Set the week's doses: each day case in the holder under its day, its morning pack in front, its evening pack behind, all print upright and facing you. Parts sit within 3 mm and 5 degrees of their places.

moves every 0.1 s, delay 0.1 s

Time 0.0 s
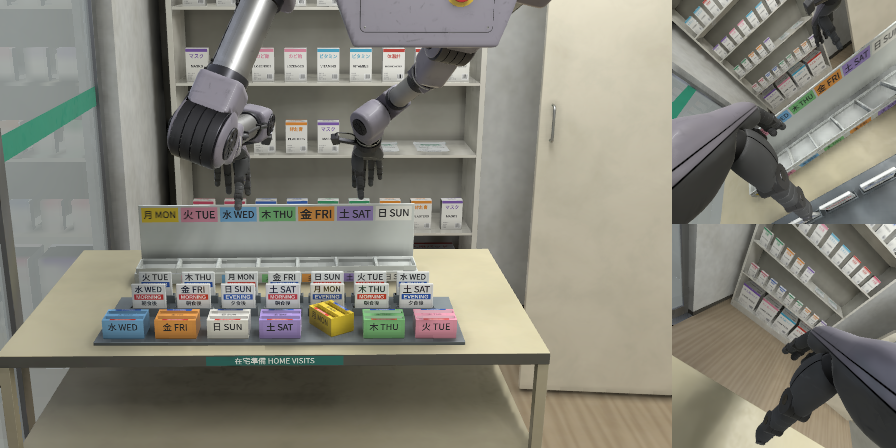C517 R516633756500600500499500600096t515488623i526605624m505606625r484606622l460602603e559535681 L449617675500600500501500400095t515512623i526395624m505394625r484394622l460398603e447562570

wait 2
Lr501511501l500502501
Lr504542494l505524507
Lr505563467l511553495
Lr503550447l512560467
Lr501521458l507537454
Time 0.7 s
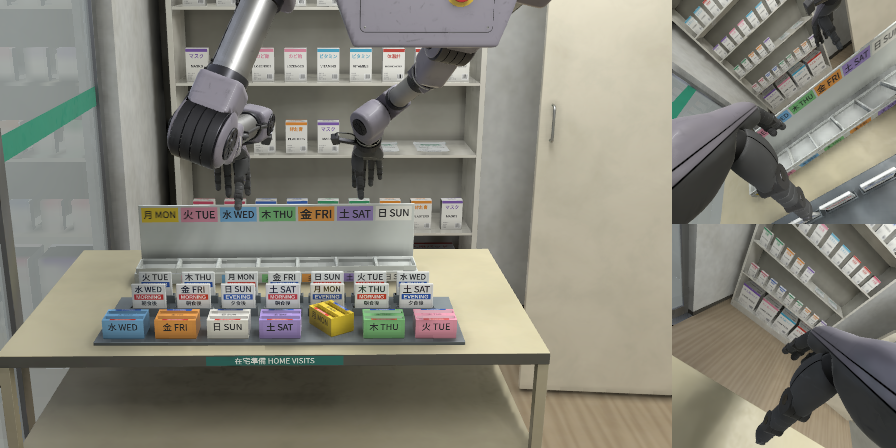C517 R516633756500600500499500600096t515488623i526605624m505606625r484606622l460602603e559535681 L449617675500600500501500400095t515512623i526395624m505394625r488438613l466426609e447562570

Lr500503480l501510466
Lr500501493l499498485
Lr500500495l500499494
R506500504500501500500 L498506504501502500500t500497501i500503501m500504500
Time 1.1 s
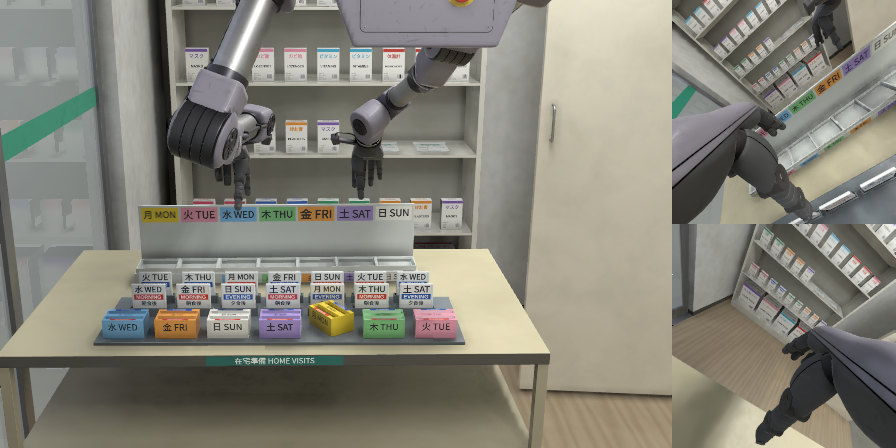C517 R516633756500600500499500600096t515488623i526605624m505606625r484606622l460602603e559535681 L449617675500600500501500400095t515512623i526395624m505394625r489460570l473462563e447562570

R514499509501502499500 L496514510502506500500t500493501i499507501m500507500
R522498513502503498500 L495522515504512500500t500490501i499510501m500510500
R525497515502503498500 L493525518506516499500t500489500i499510500m500511500
R530497517503504498500 L492527518507518499500t500490500i499510500m500511500
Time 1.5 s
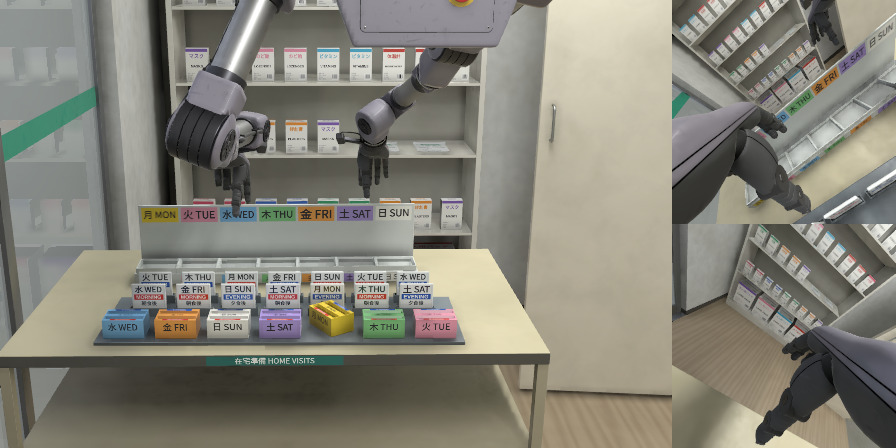C517 R521633759501600501501499600096t515488623i526605624m505606625r484606622l460602603e561535681 L448622679500600503492503400088t515505624i525402626m505401625r489460567l473462560e445563573

R531496518503504498500 L492525517507517499500t500498500i500500499m500501500
R534496519503504498500 L492525517506517498500t500486500i500506500m500507499r500500498l500500498
R537495520503505498500 L492525517506517498500t500497500i500501500m500502500r500500499l500500499
R540494520503505497500 L492523517505515498500t500499500m500501500
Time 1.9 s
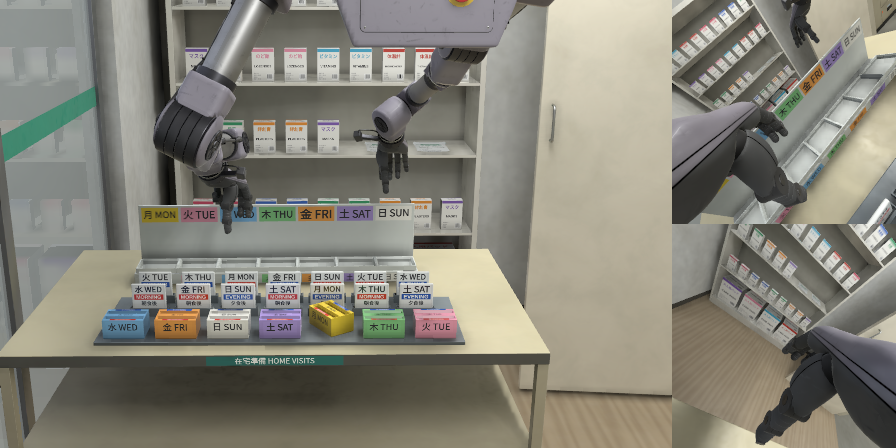C517 R535631767505600505507494600096t515488623i526605624m505606625r484606622l460602603e567535684 L445634686504599512467513407071t515496624i525409625m505409625r489460566l473462560e439564582

R542492520504505497500 L494521515504511498500t500503500i500501500m500501501r500500501l500500501
R543491520504505497500 L497513510502506499500i500502500
R545491519504506496500 Lm500502500
R546491517504506496500 L500501500500501500500
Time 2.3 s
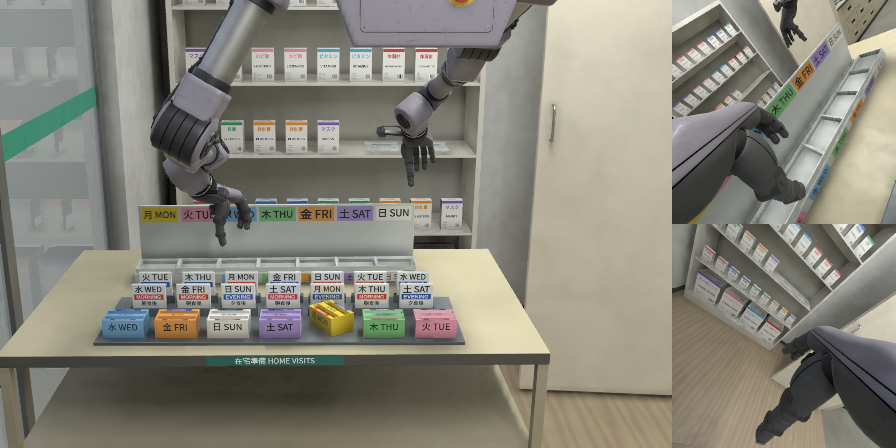C517 R553628776509599510514488598096t515488623i526605624m505606625r484606622l460602603e574534686 L442642693509598517452519414066t515494625i524412626m505412626r489460566l473462560e436566592

R547489517504505497500
R548487518504505497500
R549486517504506496500
R547487514504506496500 L500500499
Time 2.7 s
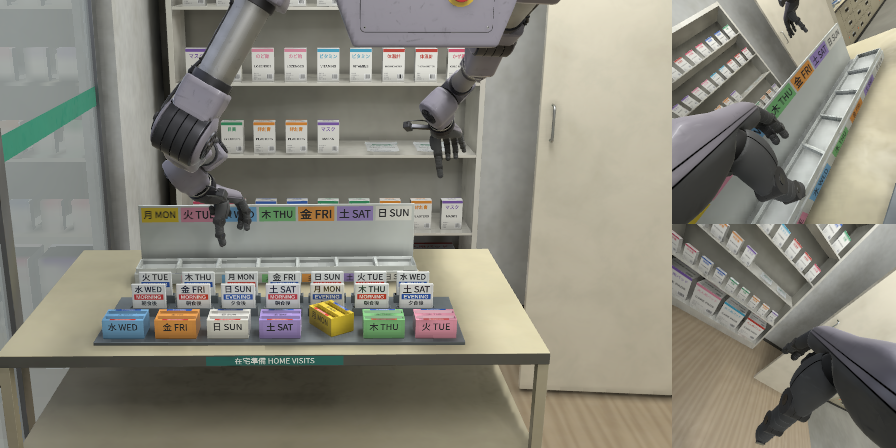C517 R574623784515598515522482596096t515488623i526605624m505606625r484606622l460602603e582532689 L442642693509598517451519415065t515494625i524413626m505413625r489460566l473462560e436566593

R548486513504505496500
R548484512504505496500
R548483511504505496500
R547483510504505496500
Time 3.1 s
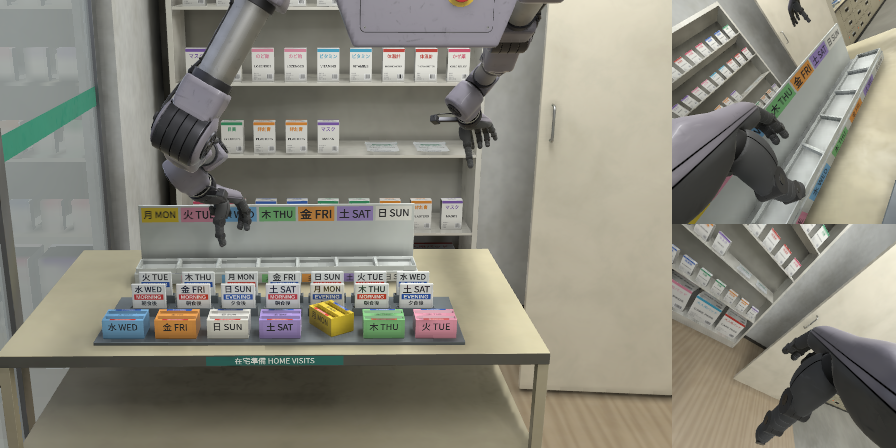C517 R595617789522596519528475593096t515488623i526605624m505606625r484606622l460602603e590530690 L442642693509598517451519415065t515494625i524413626m505413625r489460566l473462560e436565593

R546483508504505496500
R544482507504505496500
R542483506503505497500
R539484505503504497500
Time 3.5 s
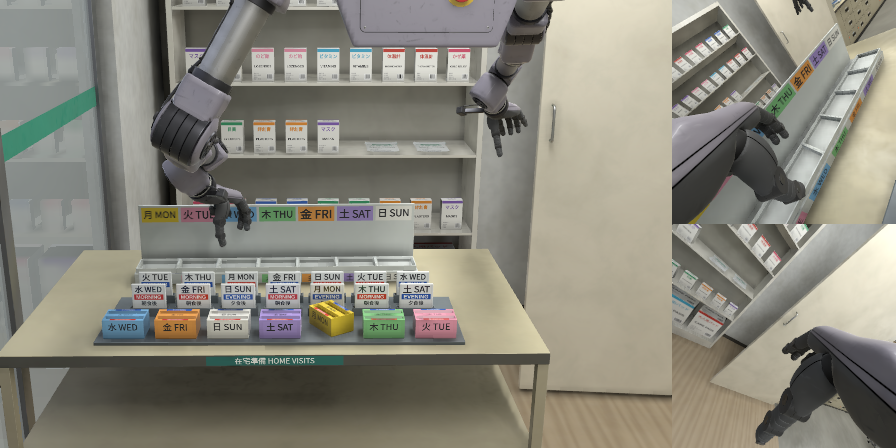C517 R615609793529593523533468589096t515488623i526605624m505606625r484606622l460602603e598525691 L442642693509598517451519415065t515494625i524413626m505413625r489460566l473462560e436565593

R538484504503504497500
R534484503503504497500
R531486501503504497500
R528487501502503497500
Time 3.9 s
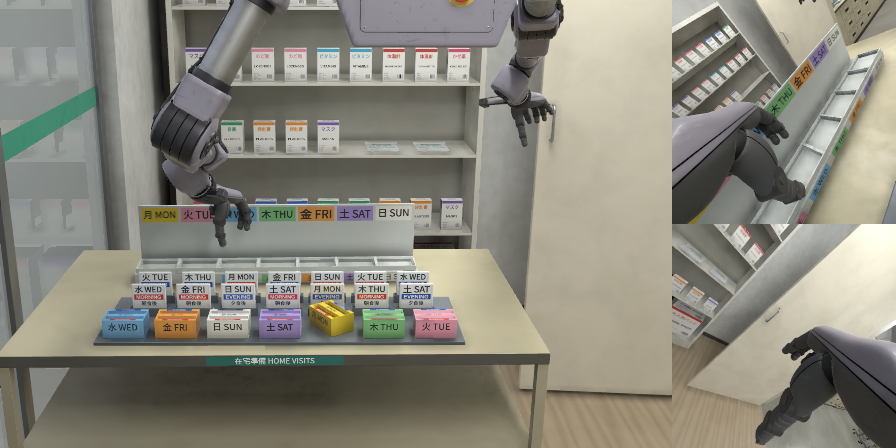C517 R630603794534591524537464586096t515488623i526605624m505606625r484606622l460602603e604523692 L442642693509598517451519415065t515494625i524413626m505413625r489460566l473462560e436565593

R525488501502503497500
R518492500
R507497500
hold
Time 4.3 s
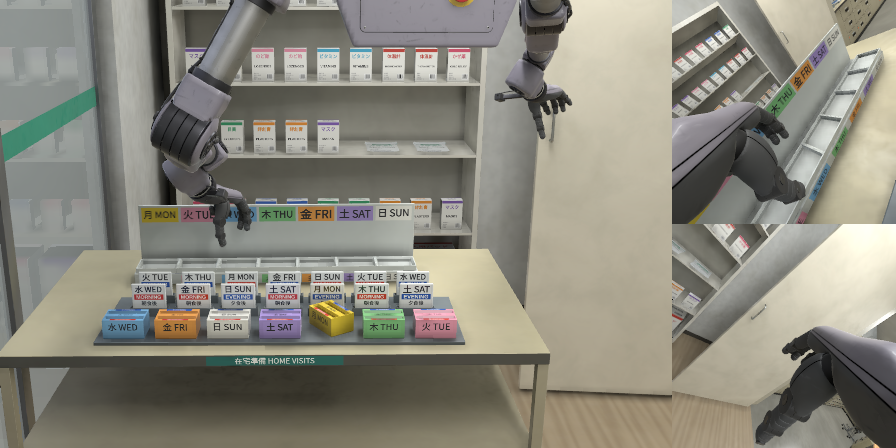C517 R642597795538589526539459582096t515488623i526605624m505606625r484606622l460602603e608521692 L442642693509598517451519415065t515494625i524413626m505413625r489460566l473462560e436565593

hold
hold
B499500504
B496498515
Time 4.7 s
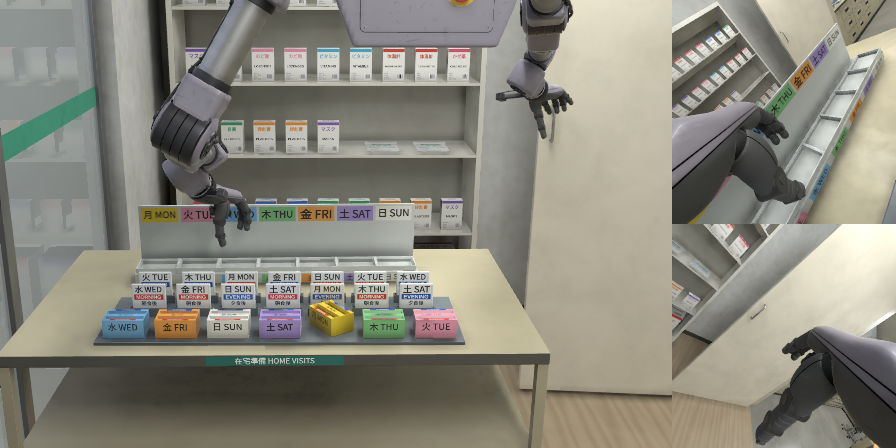C517 R642597795539589526539459582096t515488623i526605624m505606625r484606622l460602603e608521692 L442642693509598517452519415065t515494625i524413626m505413625r489460566l473462560e436566593

B493496530
B489495543
B486494555
B484492565
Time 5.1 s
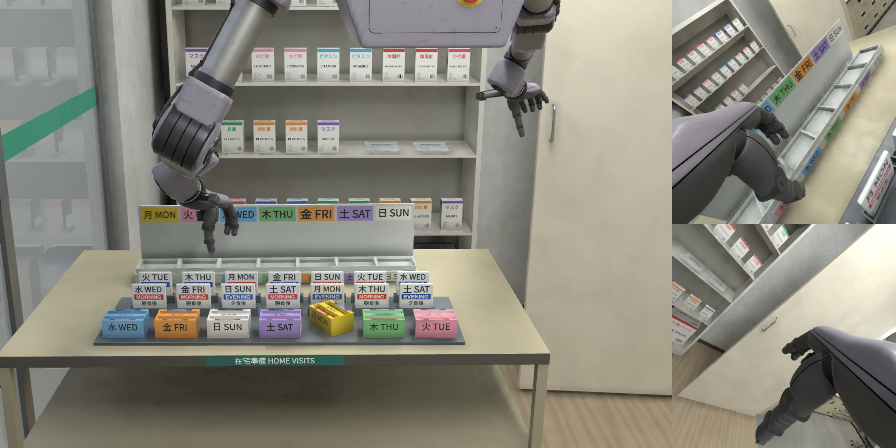C517 R624597801536589529531459586096t515488623i526605624m505606625r484606622l460602603e602521694 L435642680508598517460519410065t515494625i524413626m505413625r489460566l473462560e438566582

B483491572
B482491574
B482491573
B484492568
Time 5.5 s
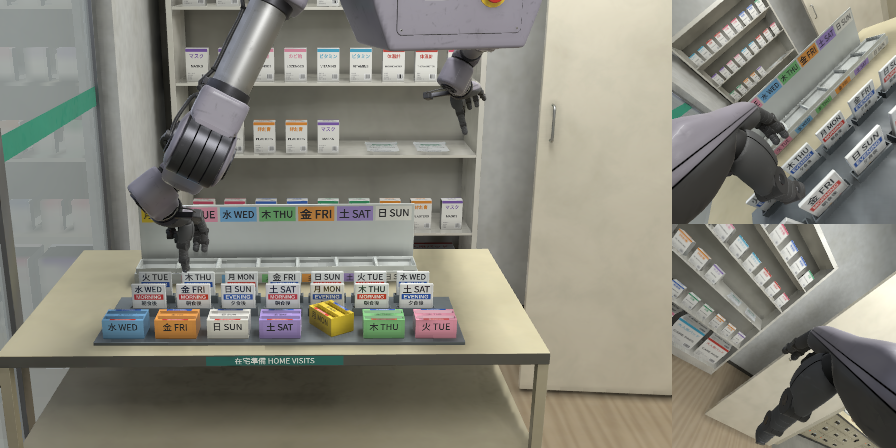C517 R589597808530589536514459590096t515488623i526605624m505606625r484606622l460602603e585521699 L426642654504598519478519404065t515494624i524413626m505413625r489460566l473462560e448565556

B486493561
B488494551
B490495539
B494497525
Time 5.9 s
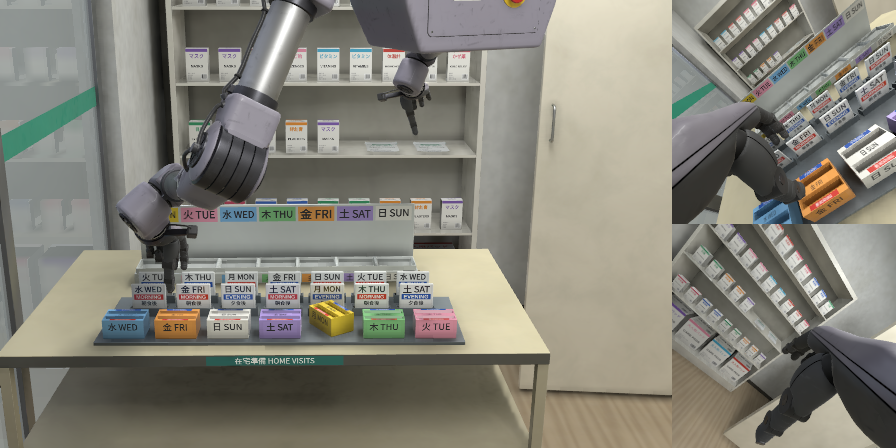C517 R550597808522589541496459591096t515488623i526605624m505606625r484606622l460602603e570521701 L421642624500598519497519402065t515494625i524413626m505413625r489460566l473462560e461565534

B498499510
hold
hold
hold
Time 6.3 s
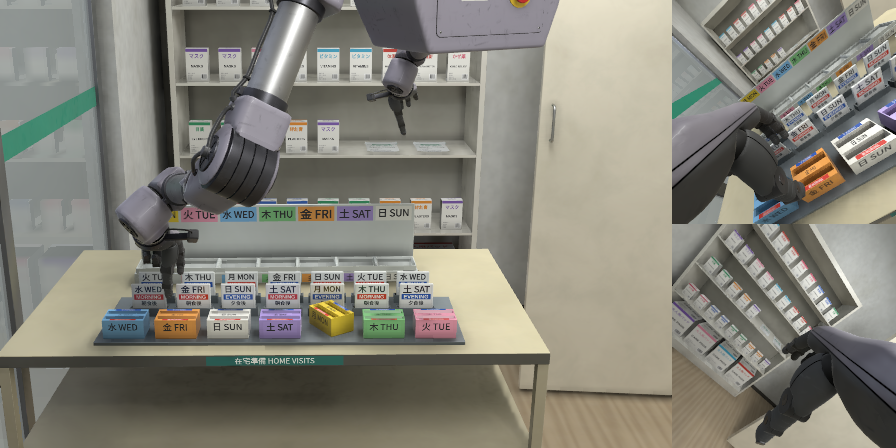C517 R545597807521589541493459591096t515488623i526605624m505606625r484606622l460602603e566521701 L421642620500598519500519402065t515494625i524413626m505413625r489460566l473462560e465565530

hold
L500511504
L500521508
L501523510
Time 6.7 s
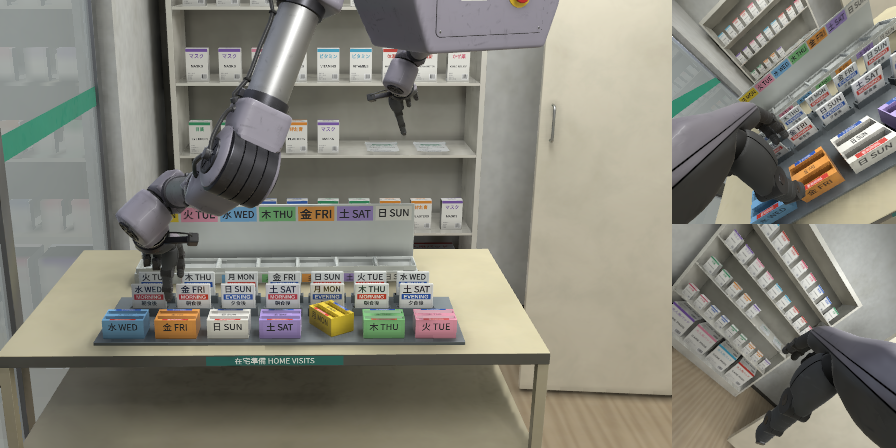C517 R545597807521589541493459591096t515488623i526605624m505606625r484606622l460602603e566521701 L421645621500598519500519402065t515494624i524413626m505413625r489460566l473462560e466566531

L501520508
L501512504
hold
hold
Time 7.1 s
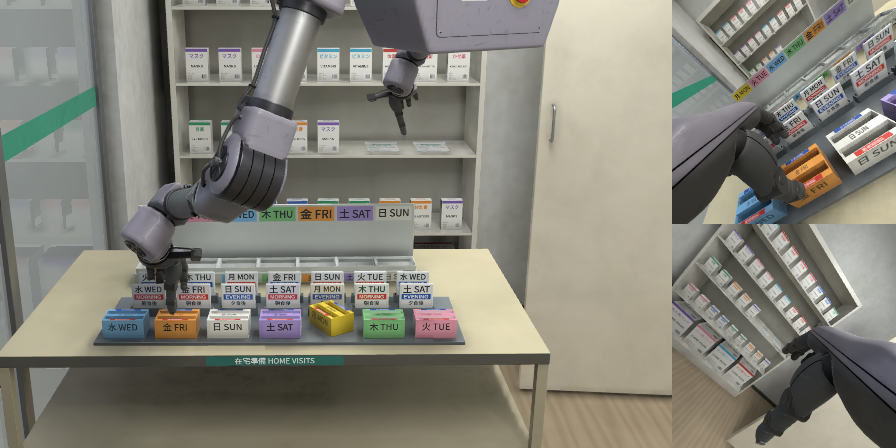C517 R545597808521589542493459591096t515488623i526605624m505606625r484606622l460602603e566521701 L422652624500598519500519402065t515494625i524413626m505413625r489460566l473462560e467570539

hold
L499513500t500499500i500501500m500502500
L499525499500499499500t500496500i500504500m500505500
L500527500m500505500
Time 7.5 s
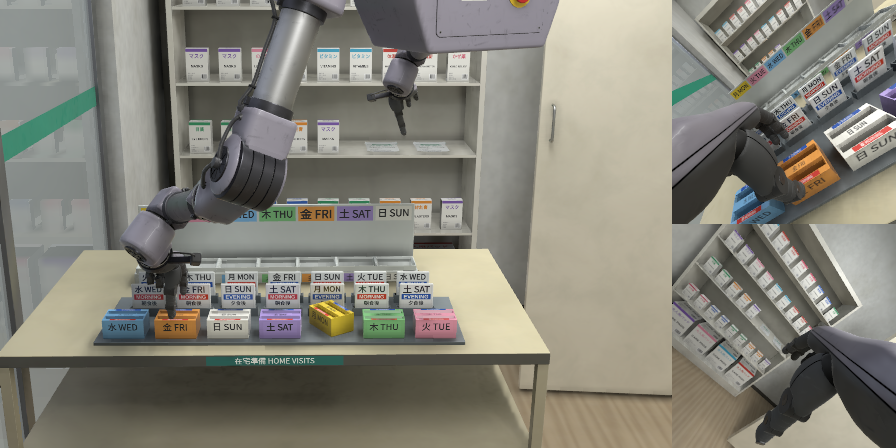C517 R545597807521589541493459591096t515488623i526605624m505606625r484606622l460602603e566521701 L421656624500598519500519402064t515493624i524414626m505414625r489460566l473462560e467571540

L500523500t500496500i500504500m500505500
L500514500t500496500i500505500m500505500
Lt500496500m500505500
Lt500496500i500505500m500505500
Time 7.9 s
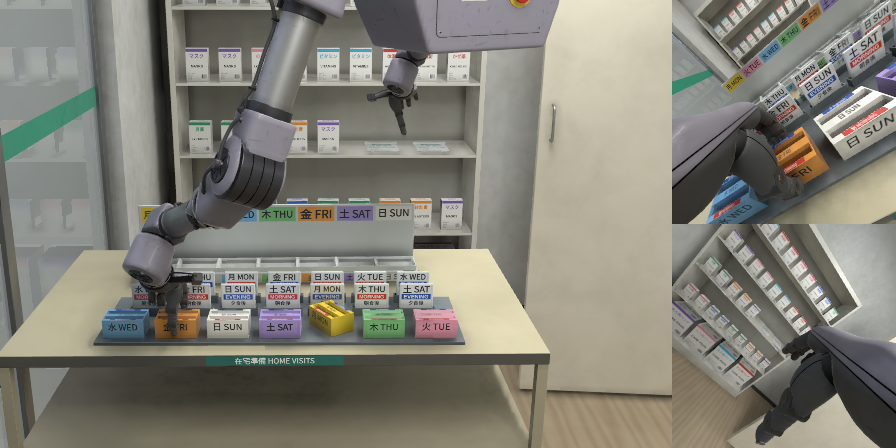C517 R545597807521589542493459591096t515488623i526605624m505606625r484606622l460602603e566521701 L422664624501598519501519402054t515489625i524419626m505420625r489460566l473462560e467572547

L500501500t500501500i500505500m500500499
Lt500498500i500501500m500501500
Lt500493499i500502499m500503499r500500499l500500499
Lt500488499i500503499m500506499r500500497l500500497
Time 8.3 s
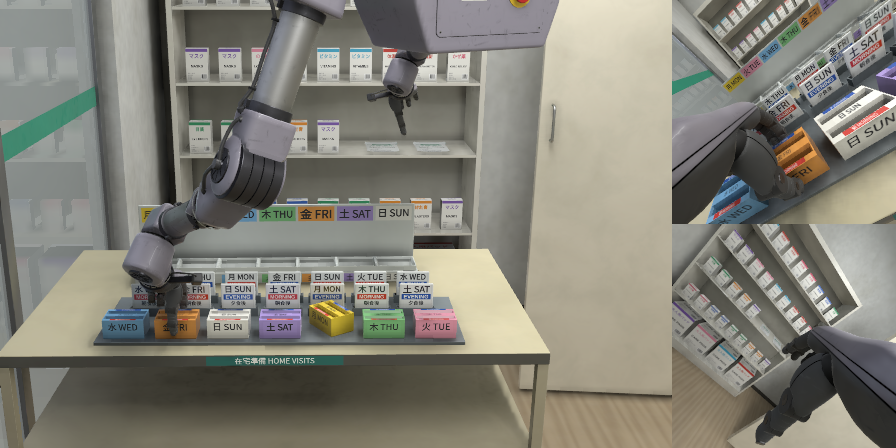C517 R545597807521589541493459591096t515488623i526605624m505606625r484606622l460602603e566521701 L421664624500598519501519402052t515489625i523421626m505421625r489460566l473462560e467572547

L500499500t500488499i500505500
L500488502t501488499i500507500m500507499r500500497l500500497
L501475505r500500497l500500498
L503464514l500500498
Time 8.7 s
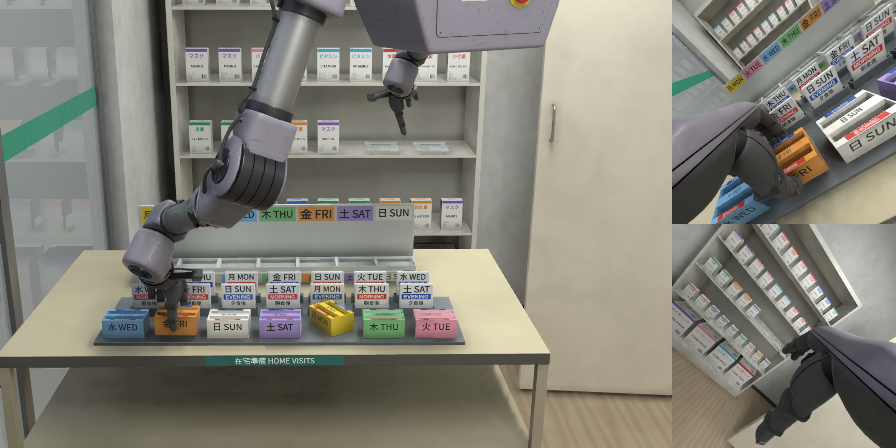C517 R545597807521589541493459591096t515488623i526605624m505606625r484606622l460602603e566521701 L422662624500598519501519402050t515487624i523422626m505422625r489460563l473462557e467572546

L507458524t501487499r500500497l500500498
L510461535500499500500
L512468542r500499497l500499498
L513482547501499500500
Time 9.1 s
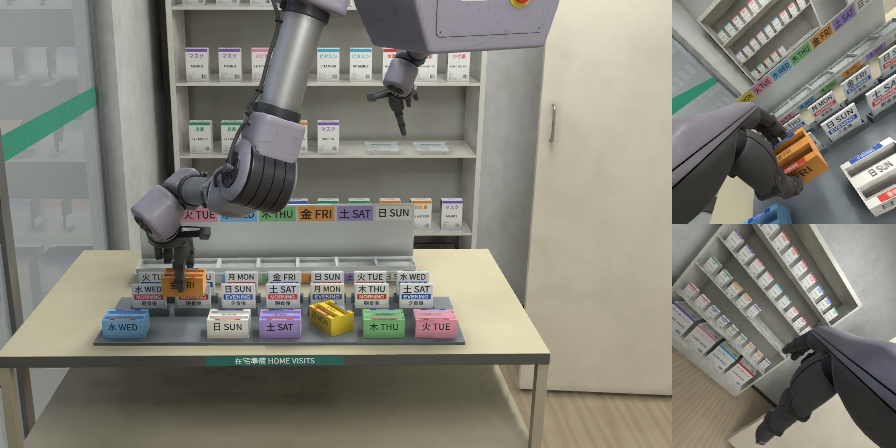C517 R545597807521589541493459591096t515488623i526605624m505606625r484606622l460602603e566521701 L425644636500598519502519402050t515488624i523422626m505422625r489460559l473462554e471573544

L513492551501499500500
L513499553500499500500r500499498l500499498
L512501549
L510502538500499500500
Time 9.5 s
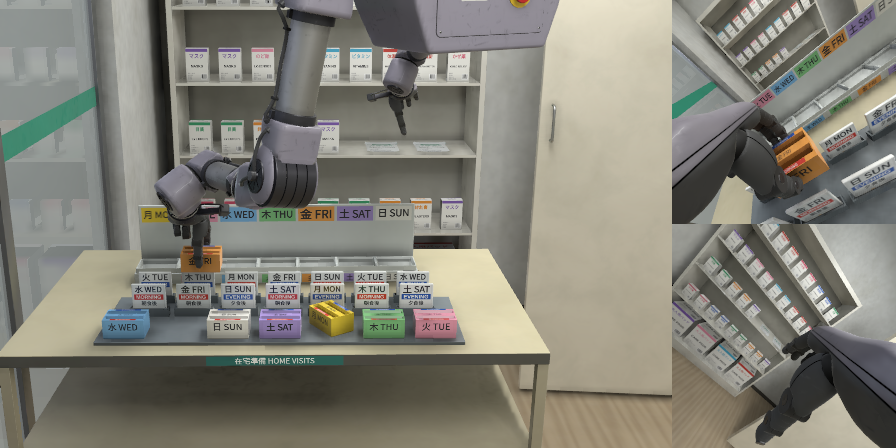C517 R545597808521589542493459591096t515488623i526605624m505606625r484606622l460602603e566521701 L430641658500598519503519402050t515488624i523422626m505422625r488458557l472461552e478577562

L506501526
L503500514
hold
hold
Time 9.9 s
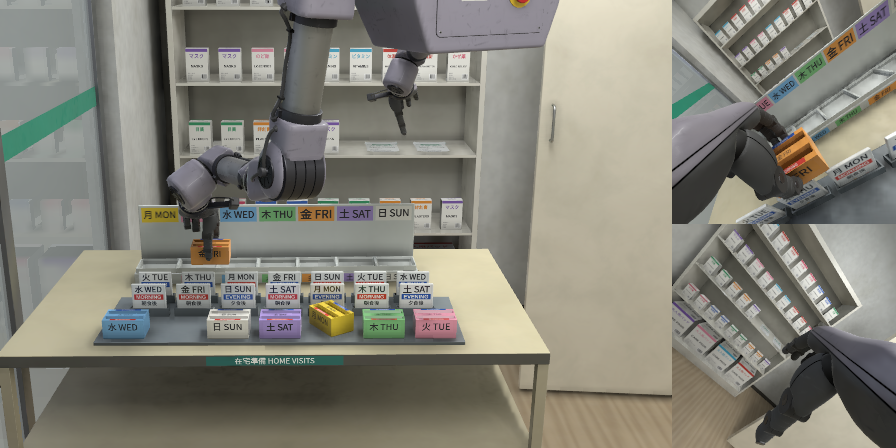C517 R545597807521589542493459591096t515488623i526605624m505606625r484606622l460602603e566521701 L433641667500598519504519402050t515488624i523422626m505422625r488458556l472461551e481578574

hold
hold
B500493500
B500482500
B500469500
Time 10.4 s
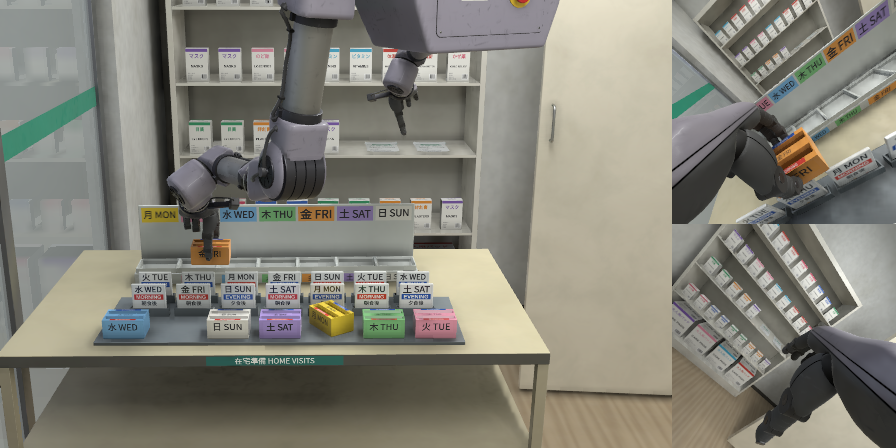C517 R545598808521589541493459591096t515488623i526605624m505606625r484606622l460602603e567521701 L433641667500598519504519402050t515488624i523422626m505422625r488458556l472461551e482578575

B501457499
B501447499
B500442499
B500437500
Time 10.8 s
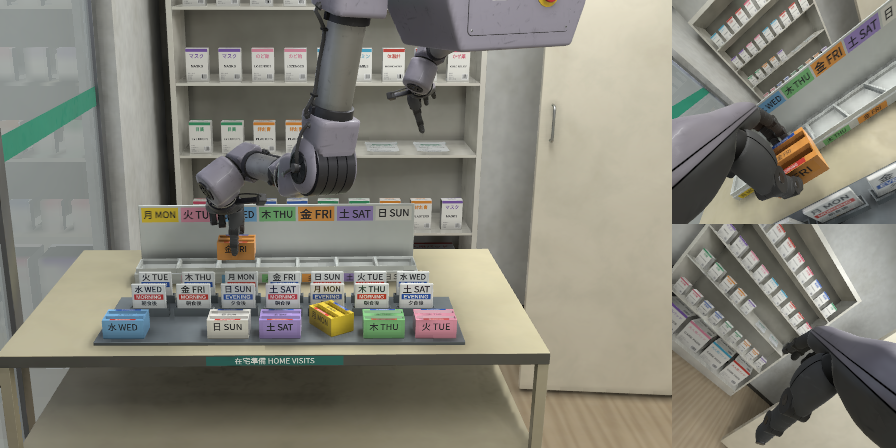C517 R558597815521589541493459591096t515488623i526605624m505606625r484606622l460602603e582521710 L446641675500598519504519402050t515488624i523422626m505422625r488458556l472461551e497578584

B500435500
B500438500
B500443500
B501451499
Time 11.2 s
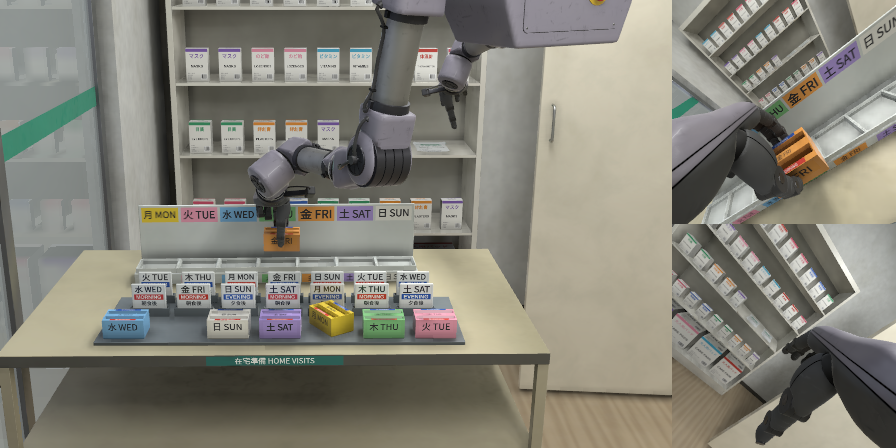C517 R585597831521589541493459591096t515488623i526605624m505606625r484606622l460602603e606521724 L472641691500598519504519402050t515488624i523422626m505422625r488458556l472461551e520578597

B501459499
L499500500 B500470500
B500483500
hold
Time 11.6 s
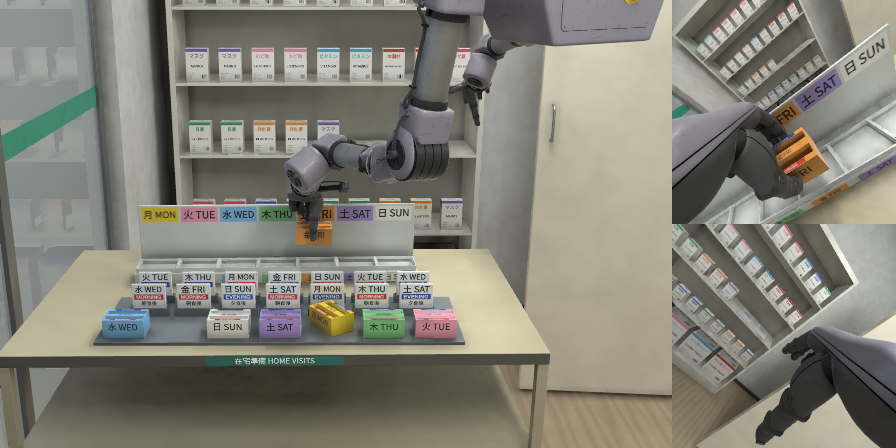C517 R600597840521589541493459591096t515488623i526605624m505606625r484606622l460602603e621521733 L487641700500598519504519402050t515488624i523422626m505422625r488458556l472461551e536578607

hold
hold
hold
hold
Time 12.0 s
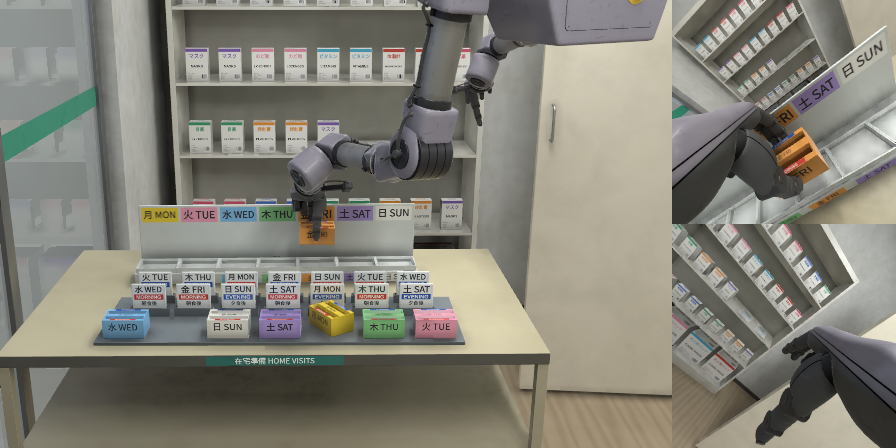C517 R601597840521589541494459591096t515488623i526605624m505606625r484606622l460602603e622521734 L489642701500598519504519402050t515488624i523422626m505422625r488458556l472461551e537578608

L499513504500500499500
L499526508
L499529508501501499500
L499526505
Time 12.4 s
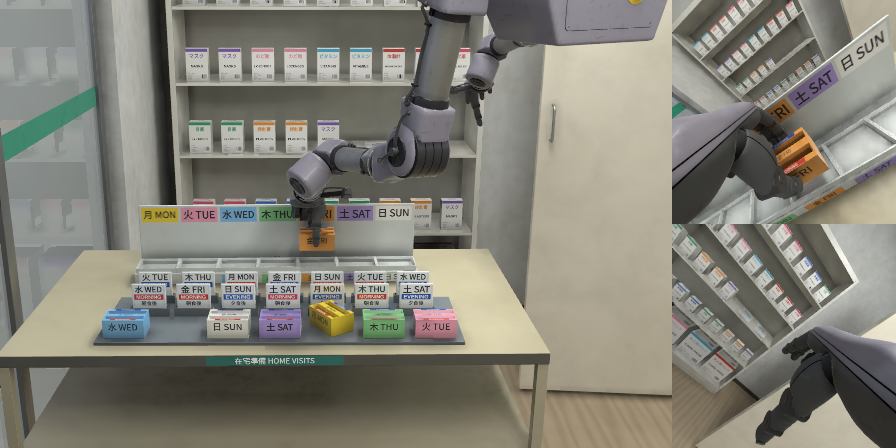C517 R602597840521589541494459591096t515488623i526605624m505606625r484606622l460602603e622521734 L489646702501598519504519402050t515488624i523422626m505422625r488458556l472461551e535577611

L498519502500500500500
L500513501
L500509500
L500508500
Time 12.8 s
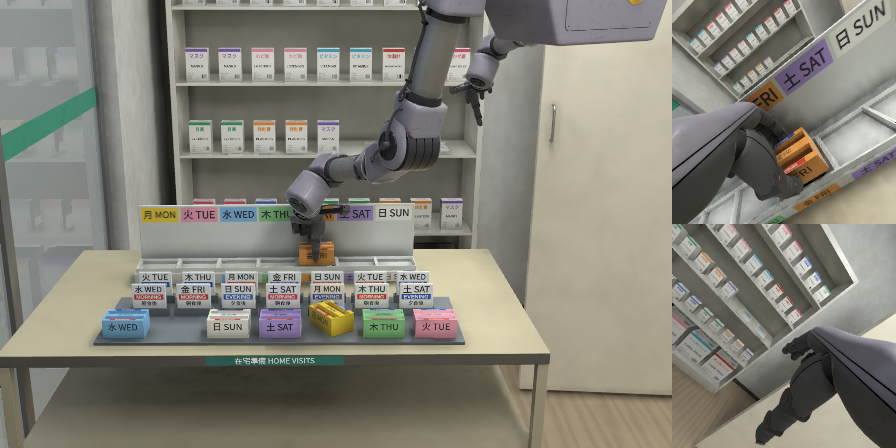C517 R602597841521589541494459591096t515488623i526605624m505606625r484606622l460602603e622521734 L489656704502598520503520402050t515488624i523422626m505422625r488458556l472461551e532576616

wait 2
L500500500
hold
Lt501490499i500504499m500505499r500499500l500499500
Lt500497500i500501500m500502500
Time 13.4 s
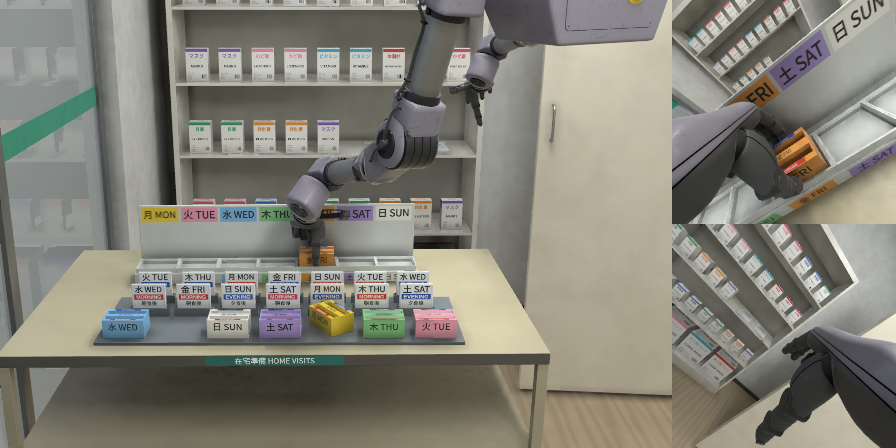C517 R602597841521589541494459591096t515488623i526605624m505606625r484606622l460602603e622521734 L489658704502598520503520402050t515488624i523422626m505422625r488458556l472461551e532575618

L500499499t500501500i500499500m500499500r500501500l500501500
L500498499r500501500l500501500
L500496499t500501500i500499500m500499500
L500489500i500499500m500499500
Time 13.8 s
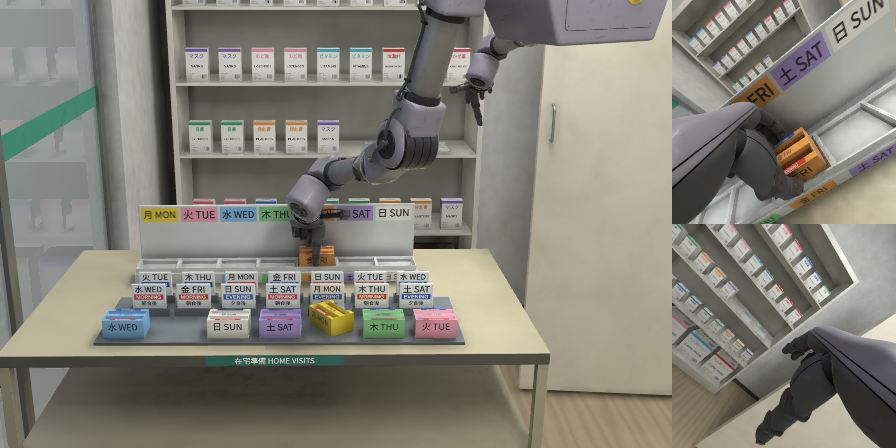C517 R602597841521589541494459591096t515488623i526605624m505606625r484606622l460602603e622521734 L489658704502598520503520402053t515489624i523421626m505421626r488458556l472461551e532575617

L500481499t500503500i500497500m500497500
L500473498t500503500i500496500m500496500
L500470496t500501500i500496500m500496500r500501505l500501504
L500479497r500501506l500501506
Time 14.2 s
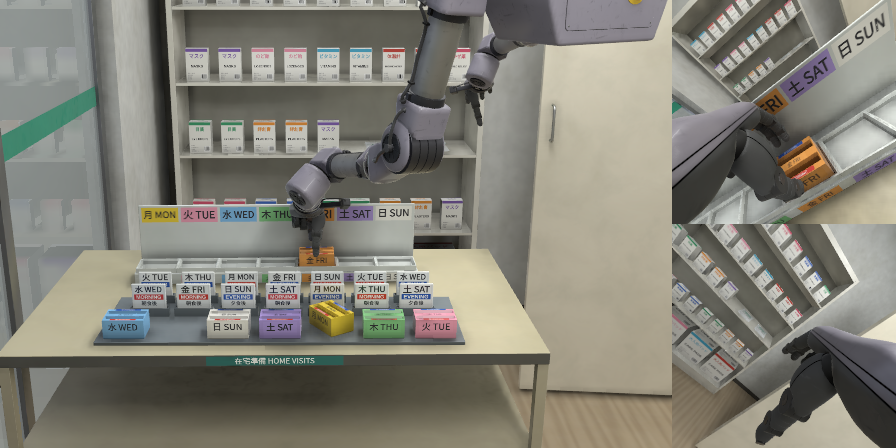C517 R602597841521589541494459591096t515488623i526605624m505606625r484606622l460602603e622521734 L489652703502598520503520402056t515491625i524419626m505419626r488458556l472461551e534577613

Lt500499500r500500507l500501506
Lr500501505l500501504
L500500500r500501504l500501503
L501500498t500502500i500498500m500498500
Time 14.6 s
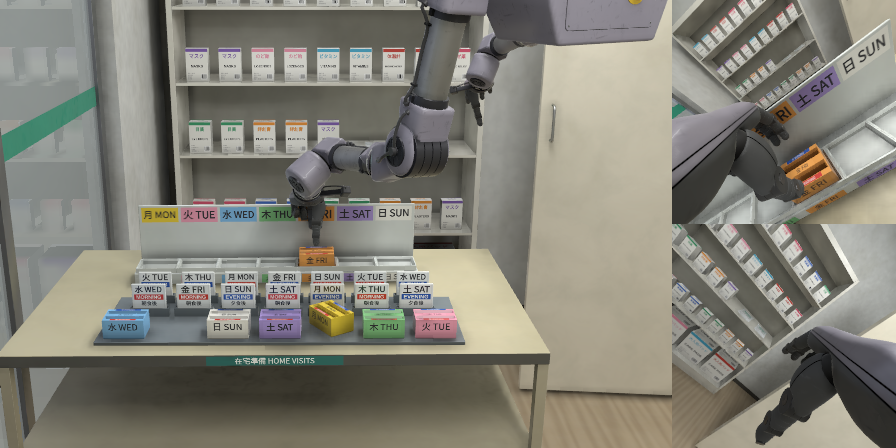C517 R602597841521589541494459591096t515488623i526605624m505606625r484606622l460602603e622521734 L489645703502598520503520402060t515491625i524416626m505416626r489459564l473462558e535577610

L505500487i500497500m500497500l500500501
L511500475
L517501461
L522502452
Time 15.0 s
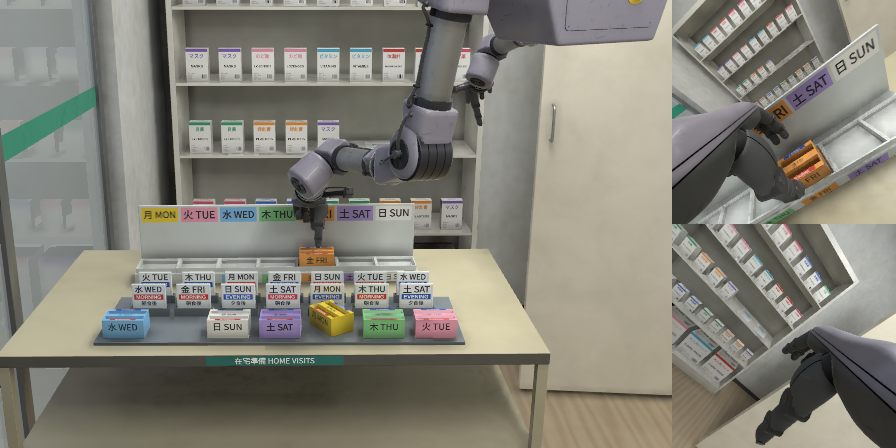C517 R602597841521589541494459591096t515488623i526605624m505606625r484606622l460602603e622521734 L491644697501598520503520402064t515493625i524413626m505413626r489460566l473463559e538578605

L523502448500501500500
L524503447
L523504448
L523504448500501500500
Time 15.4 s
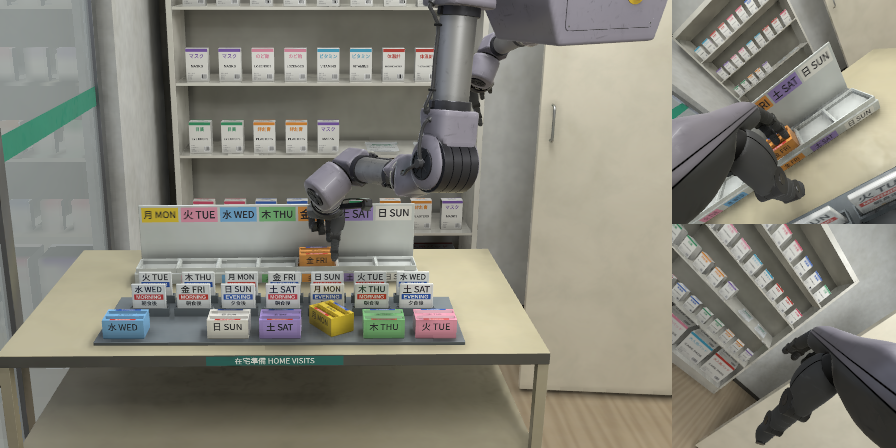C517 R602597841521589541494459591096t515488623i526605624m505606625r484606622l460602603e623521734 L500645675501598519502519402064t515493625i524413626m505413626r489460566l473463559e545577582

L522505448
L523507447500501501500
L524508448
L523508449
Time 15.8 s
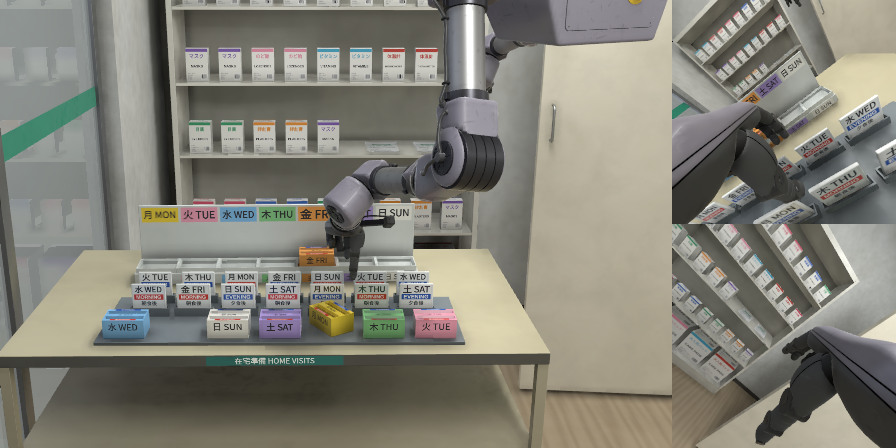C517 R602597841521589541494459591096t515488623i526605624m505606625r484606622l460602603e622521734 L509647656501598520501520402064t515493625i524413626m505413626r489460566l473463559e551570561

L523510449
L520510453500501500500
L517508461
L511506473
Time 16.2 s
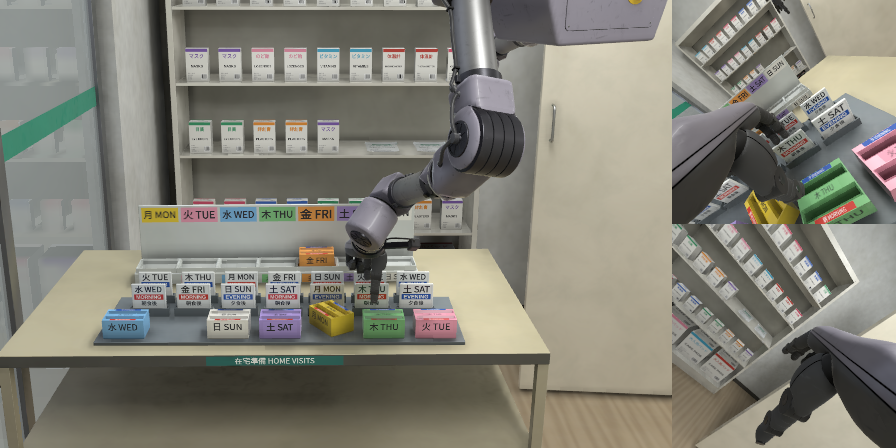C517 R602597841521589541494459591096t515488623i526605624m505606625r484606622l460602603e622521734 L518651634500598520501520402064t515493625i524413626m505413626r489460566l473463559e554559545

L506503487
hold
hold
hold
